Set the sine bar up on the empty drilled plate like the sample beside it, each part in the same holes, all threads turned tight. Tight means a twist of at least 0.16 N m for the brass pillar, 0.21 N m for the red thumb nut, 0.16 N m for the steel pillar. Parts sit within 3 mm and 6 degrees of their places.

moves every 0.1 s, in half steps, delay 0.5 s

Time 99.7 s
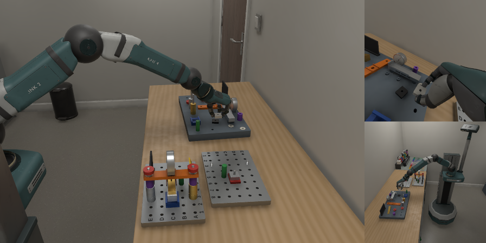C528 R534625500501593537600496507014t516525624i515564625m507544566e435541440

B433500500
B438500500
B444500500
B450500500
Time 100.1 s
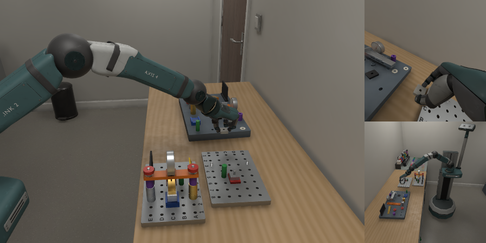C528 R535625469501593537600496507014t516525624i515564625m507544566e436541409

B456500500
B463500500
B471500500
B480500500
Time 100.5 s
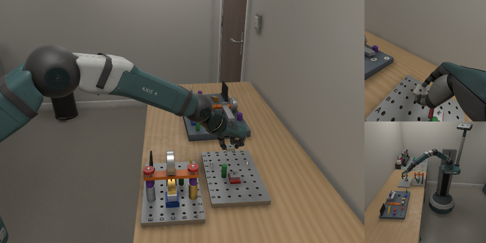C528 R537625442501593537600496507014t516525624i515564625m507544566e438541381

B488500500
hold
hold
hold
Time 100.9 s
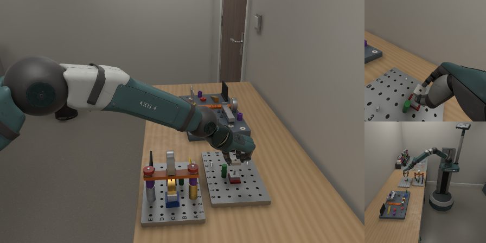C528 R538625424501593537600496507014t516525624i515564625m507544566e439541362

hold
hold
R499492511
R499488520500498503500
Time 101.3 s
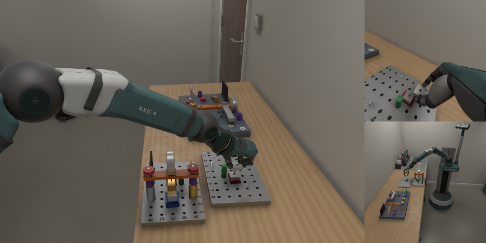C528 R538625420501593537600496507014t516525624i515564625m507544566e439541356

R498498525
R500514524500498503500
R500526518
R501530507
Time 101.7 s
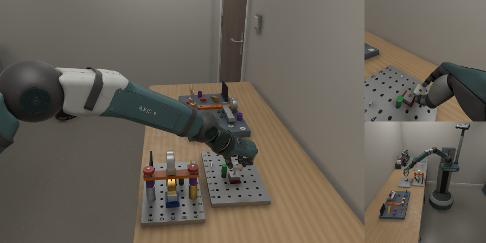C528 R538625420501593537600496507014t516525624i515564625m507544566e439541356

R500524500
R499514499
hold
R500502500
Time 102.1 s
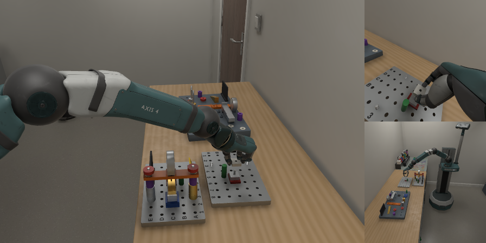C528 R538626425499593537600498509014t516525624i515564625m507544566e440544358

R500500500
hold
hold
R500502500
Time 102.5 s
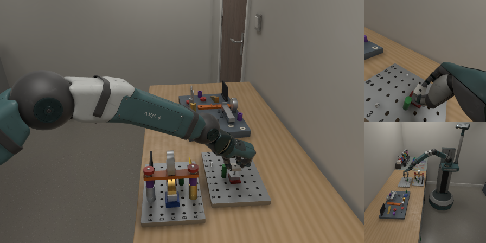C528 R538631425499593537600498509014t516525624i515564625m507544566e441547359

R500508500
R499510501
R499508501
R500506500
hold
R500504500
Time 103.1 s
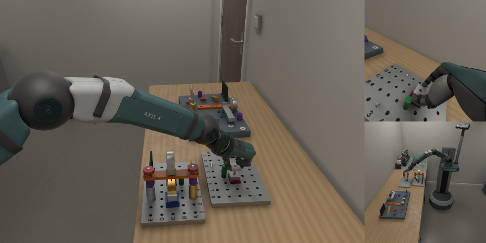C528 R538631425499593537600498509014t516525624i515564625m507544566e441547359

hold
R500504500
R500504500
R500506500
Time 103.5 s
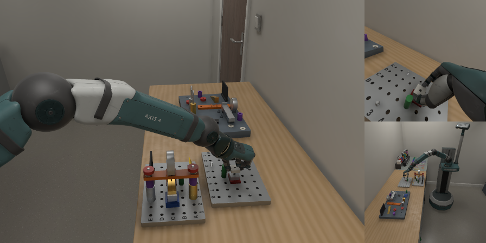C528 R538633426498593537600498509014t516525624i515564625m507544566e442548360

R500508500
R500510500
R500512500
R500510500
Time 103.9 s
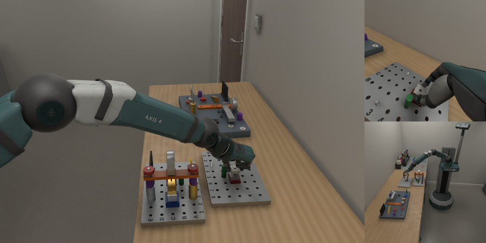C528 R538633426498593537600498509014t516525624i515564625m507544566e442548360

Rt499506499
hold
hold
Rt500503499i500497499
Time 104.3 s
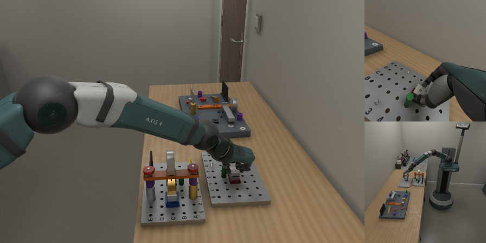C528 R538635426498593537600498509014t516525624i515564625m507544566e442549360

Rt501500500i500499500
Rt500498500i500502500
Rt500496500i500504500
Rt500495500i500505500
